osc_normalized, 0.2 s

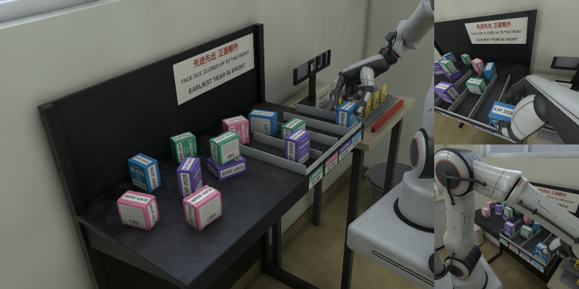R 416 -161 72, -20 58 -79, 98 15 -13, 37, tips 21 38 177, 34 95 178, 9 96 179, -14 57 93, -30 55 83. Base. Camera -262 942 651, 68 -55 -48, -66 -75 -8

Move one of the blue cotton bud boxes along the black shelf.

[0.000, 0.000, 0.000, 0.000, 0.000, 0.000, 0.49, 0.000, -0.013, 0.001, 0.001, 0.007, 0.003, 0.001, 0.011, 0.006, 0.000, 0.000, 0.000, 0.000, 0.000, 0.000, 0.000, 0.000, 0.000]
